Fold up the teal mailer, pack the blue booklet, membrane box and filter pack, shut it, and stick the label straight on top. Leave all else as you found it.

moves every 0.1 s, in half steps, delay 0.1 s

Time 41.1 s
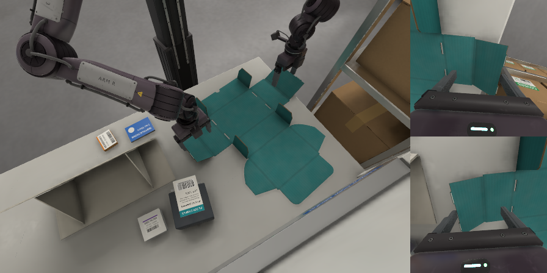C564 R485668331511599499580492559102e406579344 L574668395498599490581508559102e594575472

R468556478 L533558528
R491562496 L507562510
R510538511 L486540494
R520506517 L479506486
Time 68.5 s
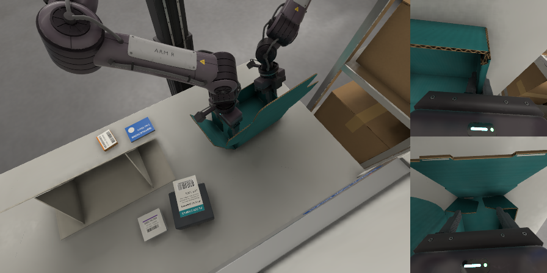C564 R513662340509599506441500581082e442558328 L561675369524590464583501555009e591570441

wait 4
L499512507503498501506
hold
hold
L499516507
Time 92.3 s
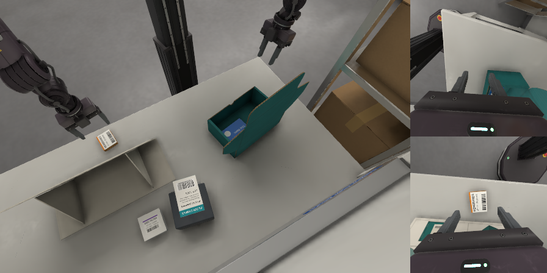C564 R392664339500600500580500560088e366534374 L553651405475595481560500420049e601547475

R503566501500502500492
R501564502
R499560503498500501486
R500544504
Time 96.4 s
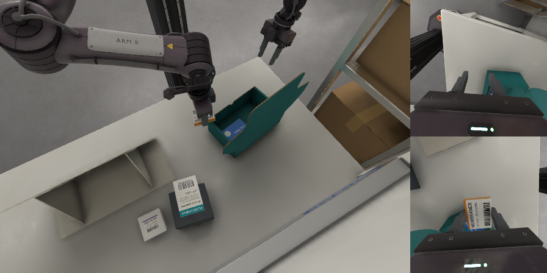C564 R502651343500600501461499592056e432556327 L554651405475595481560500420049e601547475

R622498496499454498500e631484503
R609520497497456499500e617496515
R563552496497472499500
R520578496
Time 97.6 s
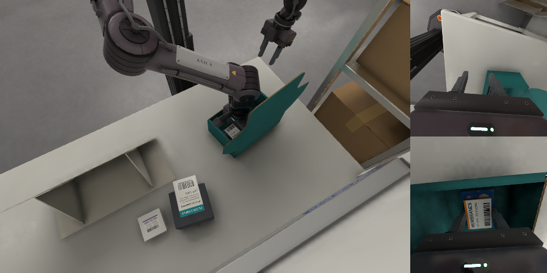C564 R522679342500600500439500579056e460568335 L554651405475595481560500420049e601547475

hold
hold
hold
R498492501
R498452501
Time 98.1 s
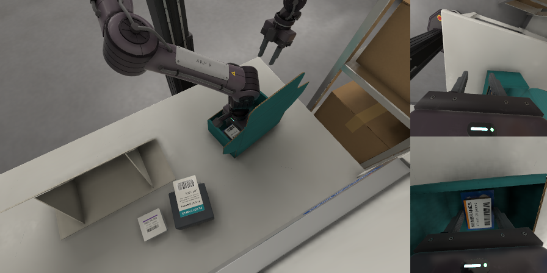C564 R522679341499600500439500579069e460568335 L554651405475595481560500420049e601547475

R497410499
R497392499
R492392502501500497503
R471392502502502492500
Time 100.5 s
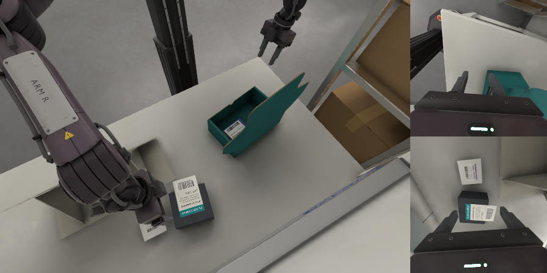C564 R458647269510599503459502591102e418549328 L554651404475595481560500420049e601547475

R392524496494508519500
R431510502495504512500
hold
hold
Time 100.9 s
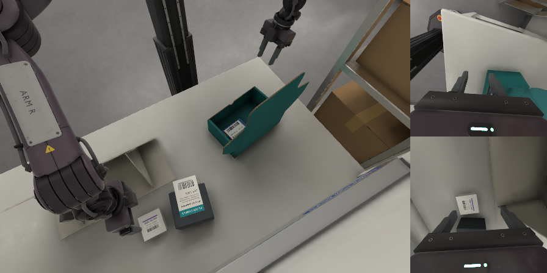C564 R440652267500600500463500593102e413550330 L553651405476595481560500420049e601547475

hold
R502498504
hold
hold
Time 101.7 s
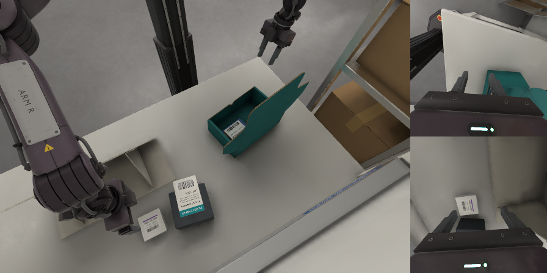C564 R440652268500600500463500593102e413550330 L553651405475595481560500420049e601547475

B503500501
B511500502
B521499503
B525499504
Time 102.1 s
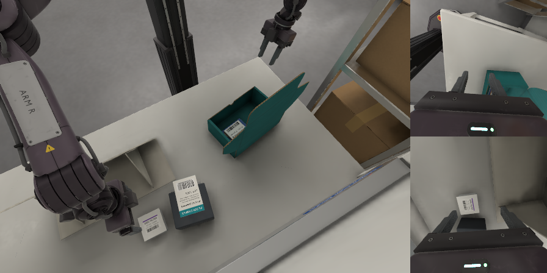C564 R443651265500600499462501593102e417550325 L556651402476595481561499420049e604547472

B520500504
B510500502
hold
hold
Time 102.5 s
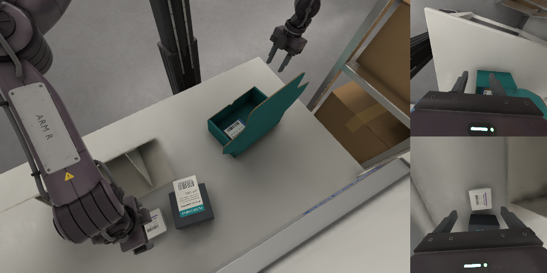C564 R450653257500600500461500592102e420549321 L561652395475595481561501421049e607547469

hold
hold
hold
hold
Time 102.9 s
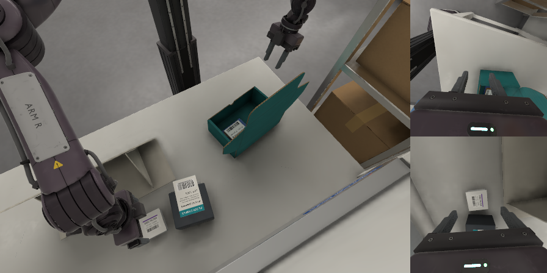C564 R448652259500600499461501592102e421550321 L559651398476595481561500421049e607547468

hold
hold
hold
R496528506500498500500 L498498505
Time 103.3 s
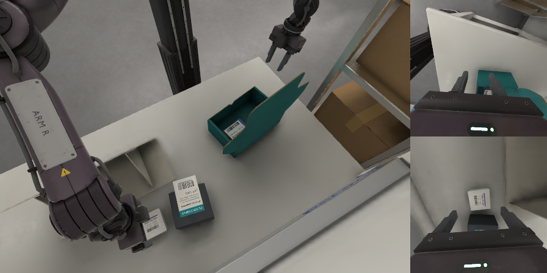C564 R448652259500600500461500592102e420550321 L560651397476595481561500421049e607547469

R500562504
R502574504500496500500
R501572502500496500492
R497572504
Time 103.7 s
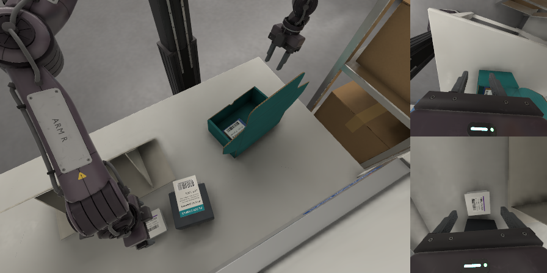C564 R448665259500600500459500591102e428558320 L560651397476595481561500421049e607547468

R498566505497500499486
R498546505497500499500
R498526505
R500510504
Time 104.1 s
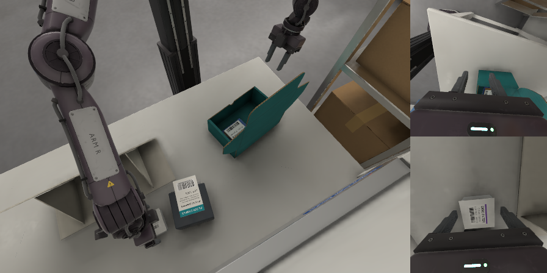C564 R448679259500600500459500591088e436567322 L560651398476595481561500421049e607547468

hold
hold
R500496504500500500460
R500496504500500500460
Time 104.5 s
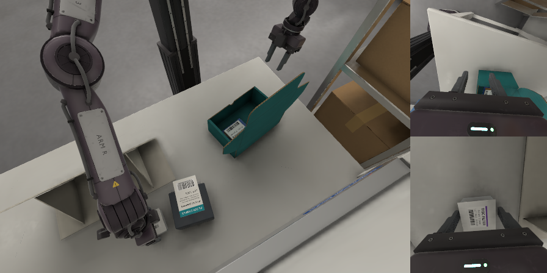C564 R448679259500600500459500591081e437568322 L560651397476595481561500421049e607547468

R500496504500500500460
R498496505500500500490
R498494505500500500490
R500482504500500500490
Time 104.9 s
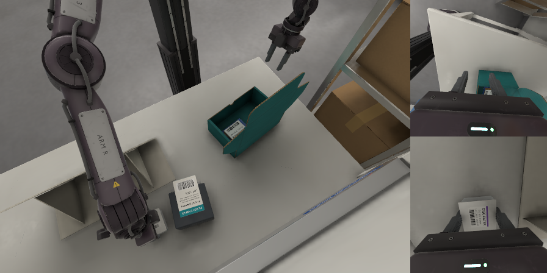C564 R448679259500600500459500591071e437567322 L560651397476595481561500421049e607547468

R500466504
R498448505
R498442505
R498460505
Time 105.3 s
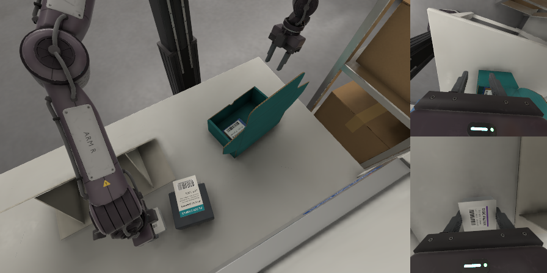C564 R448671259500600500459500591071e428560321 L560651397476595481561500421049e607547468

R498486505500500500500
R502496504
hold
hold
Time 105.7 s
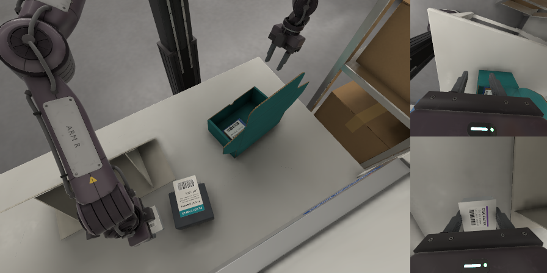C564 R448668259500600500459500591071e427559321 L560651397476595481561500421049e607547468

hold
hold
R499454503
R504412507
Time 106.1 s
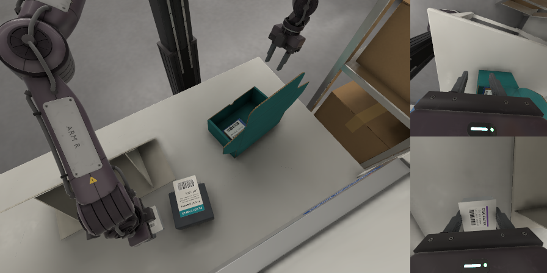C564 R448664259500600500459500591071e425557321 L560651397476595481561500421049e607547468

R528398528500498496500
R554404553503496492500e454452508
R566408567503494489500e460458509
R568416575502494490500
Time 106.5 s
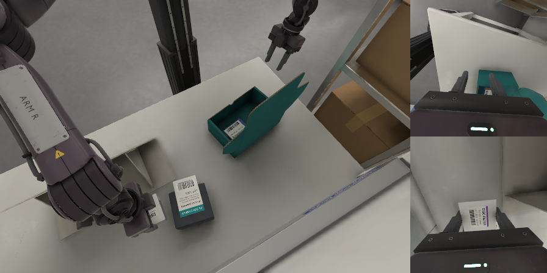C564 R458643268506600500456502590071e412546323 L560651397476595481561500421049e607547468

R567424582503494492500
R564432591503494492500
R562446599503496492500
R559464607502496495500
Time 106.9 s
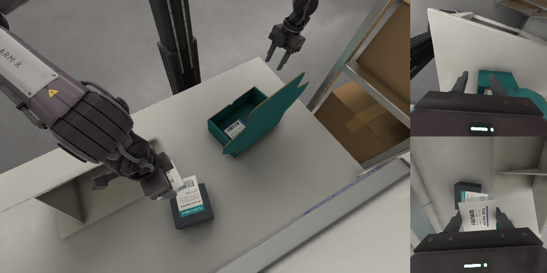C564 R472629287512599501453505588071e404542327 L560651397476595481561500421049e607547468

R558482612502494495500
R558498614503494496500
R560514613502494499500e528504484
R565526608500494500500e544506475
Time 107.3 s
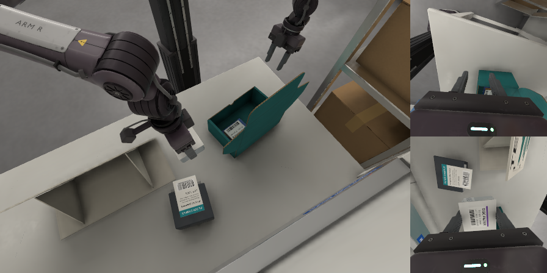C564 R485628312514599502450505586071e406543327 L560651398476595481561500421049e607547468

R566532603500494500500e561516471
R569536599501494502500e582520467
R576536591499494503500
R581534587497494504500
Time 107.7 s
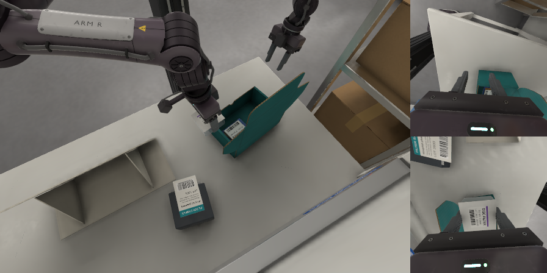C564 R503637335512599502445505584071e423547320 L560651397476595481561500421049e607547468

R588530583498494505500
R593526576499494507500e648514494
R599524571497494508500e658500509
R601522565497494508500e658490527
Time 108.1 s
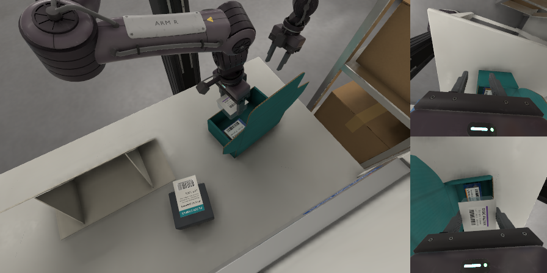C564 R525643352505600501441503581071e455551318 L560651397476595481561500421049e607547468

R596530556498494510500e643496541
R587544543497496508500e621512552
R552570523
R516590505500498500500
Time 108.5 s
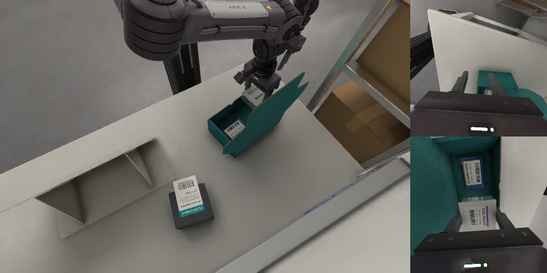C564 R541653359500600499439500580071e481554328 L561651398475595481561500421049e607547468

R499598494e506562521
R496596493
R495574496
R497550499
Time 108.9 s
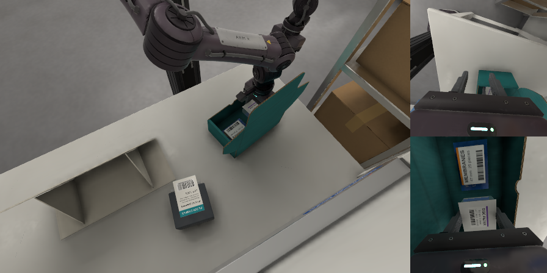C564 R541673358500600500439500579071e483566333 L560651397476595481561500421049e607547468

R498530501
R496516502499500498512
hold
hold
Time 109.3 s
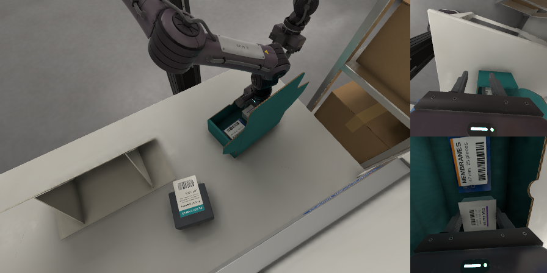C564 R541678358500600499439501579071e483568335 L560651398476595481561500421049e607547468

R497498499
hold
hold
R496490502
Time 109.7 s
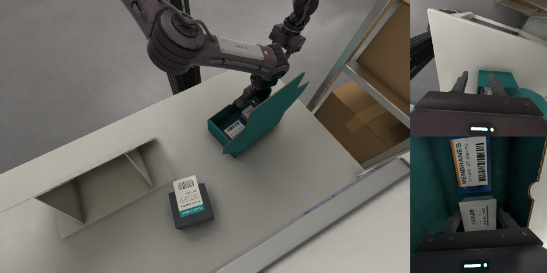C564 R541678358501600499439501579083e483568335 L560651398476595481561500421049e607547468

R496448502
R497402499
R497382499e490436471 L496498500
R491382500499500498497
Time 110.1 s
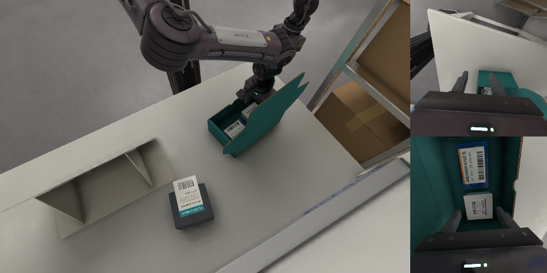C564 R541660358501600499439501579083e480559329 L560651398476595481561500421049e607547468

R473390496495498487500
R452396491489496474500
R443394482485496467495
R442392476484496465493e387446464 L491498496
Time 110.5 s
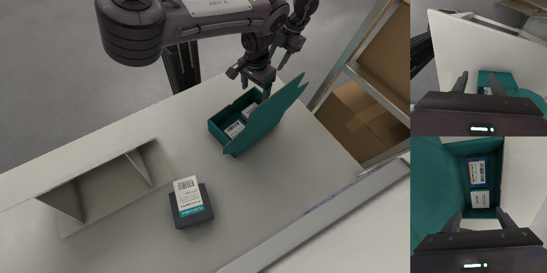C564 R533636356518598492439518577076e463547320 L560651398475595481561500421049e607547468

R442394467484496465500e374448477 L458500470
R442398458484496468497e360458491 L419502438
R442402449484496468500e344468506 L398504420
R443406446484496470500 L400502419
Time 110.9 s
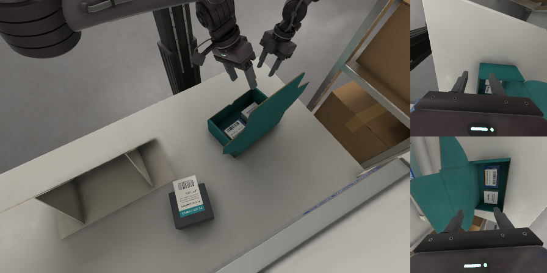C564 R521614347543588481444542571070e432537318 L546652386476595481561500421049e606551449

R458440466488498481500 L434500451
L475498486
R503496505
hold
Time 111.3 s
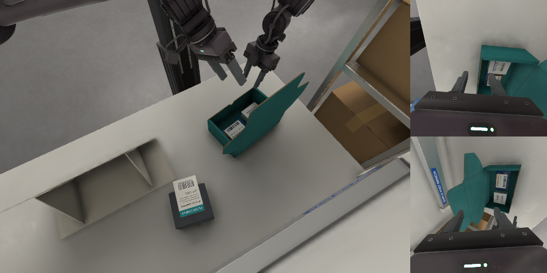C564 R515606342550583477447550569070e418536321 L536652379476595481561500421049e603554439

R505498504500500500500
hold
hold
L495498498
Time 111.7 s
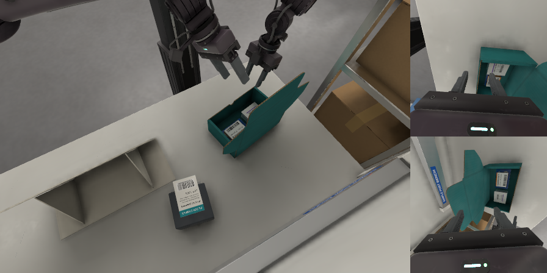C564 R516606342550584478447550569070e418536321 L537652379476595481561500421049e603554439

hold
hold
hold
R531488495 L498534496500500500494
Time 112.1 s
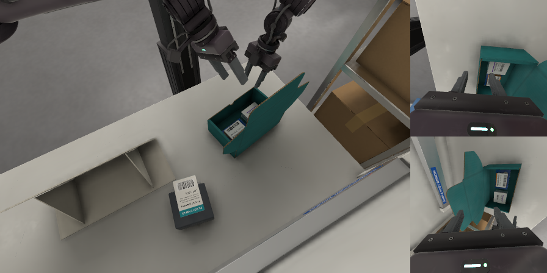C564 R516606342550584477447550569070e418536321 L537652379476595481561500421049e603554439

R559478483500498500500 L495566489500500500476
R564486463 L489578488e480538470
R555502445 L486568487498498501460
R545518443 L487540493500500500461
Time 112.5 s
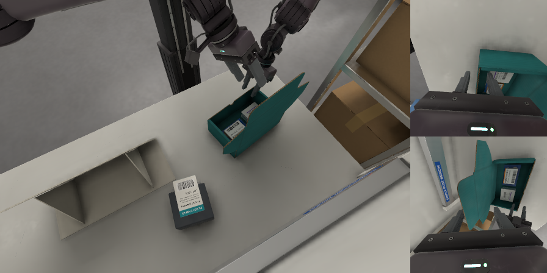C564 R529604334550584478446550568070e427535318 L535668376475595481562500421025e599562433

R534532453 L494512501499500498500
R526554467e520520494
R521566476499500498465 L498498505
R513546486496500497500 L499498503
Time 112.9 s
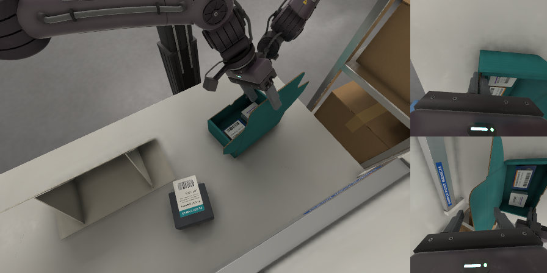C564 R536617325550584478447550568070e431540318 L534669376476595481561499421003e599564433

R501520497496500497460
R491506509495500496460
R487504518493500495460
R489504517493500495460
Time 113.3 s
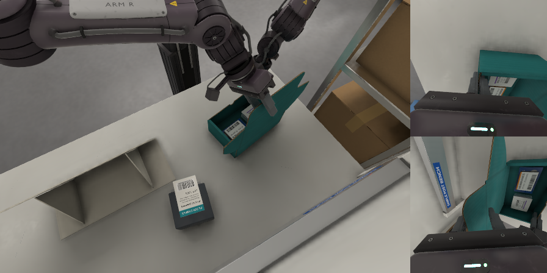C564 R535618326553581475448554566032e430542318 L534669376476595481561500421003e599564432

R493504513495500496468
R495504507
R499504503497500499500
R504504498486500489500
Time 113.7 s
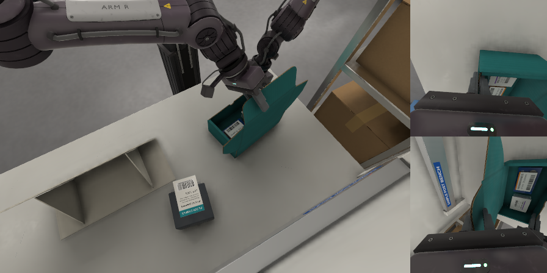C564 R534620328554580474449556565005e428543318 L535669375476595480562499421003e598564432

R504502498476500479500
R499502503472500476500
R499500503472500476500
R501500502473502478500e480532508
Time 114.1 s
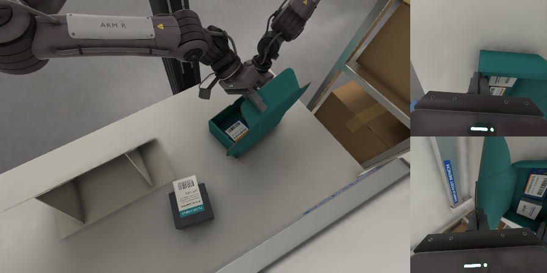C564 R534621327566563459459576551003e422549320 L534669376476595481562499422003e599564432

R502502499476502479500e493540508
R505502497476500479500e510548506
R511506490473500478500e525556505
R515512481472502476500e541564506
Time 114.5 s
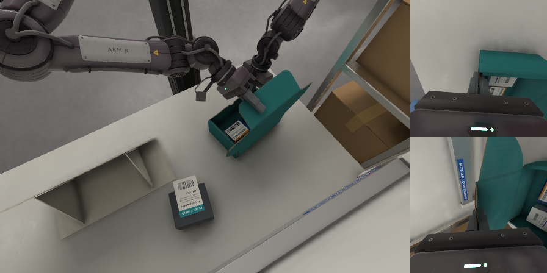C564 R535622326573547450470588538003e423559322 L534669376476595481562499422003e599564432

R518516477469502475500e549564508
R519518479470500477500e542568517
R518522482472500476500e532570524
R517524485473500478500e525572532
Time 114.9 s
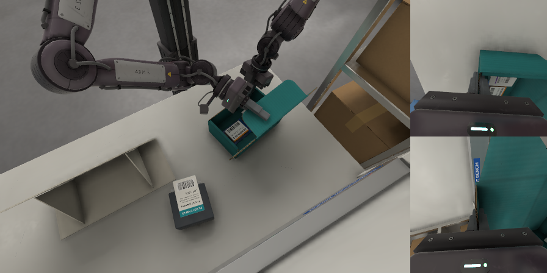C564 R539625321579518441488598515003e432574325 L534669375476595480562499421003e599564432

R513524486474500480500e518572540
R512526489475500481500e516568544
R506522495486500489500e511544530
R498514505e499514512 L500500504500502500532
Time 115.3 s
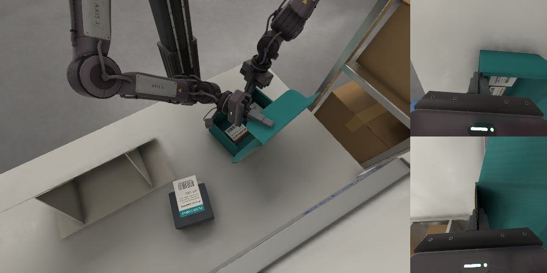C564 R541628318580495440504600496003e435587333 L534669376476595480562499421003e599564432

R481498528515500512500e460492500
R461484551527500522500e433472492 L500494504503500501536
R450482569529498521500 L509460509
R447488572523498518500 L521422514500500500538
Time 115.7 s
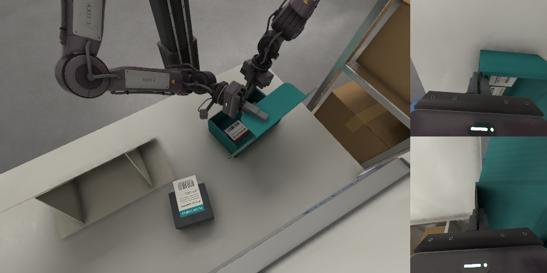C564 R535625326579512440493599510003e424583333 L535666377476595481562500421020e600562434

R446496575518498513500 L532406510498500501500
R449500571514498509540e454512528 L539408507497500504512e526442547
R467500546507498505540e465514527 L546410501496500505500e522442552
R486496516504498503540 L547412500496500506503e518446556
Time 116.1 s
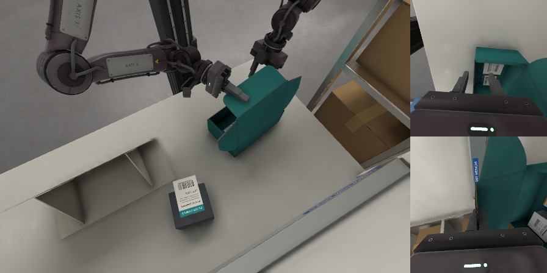C564 R524624339578523442485597518003e415584337 L544645378474594479562499421046e606549445

R467486488509494504540 L549412499496500506500
R433474467518490509540 L552416496496500506503
R423472459526488511528 L550432483498500505500
R433478458530488514516 L551454467498500505504
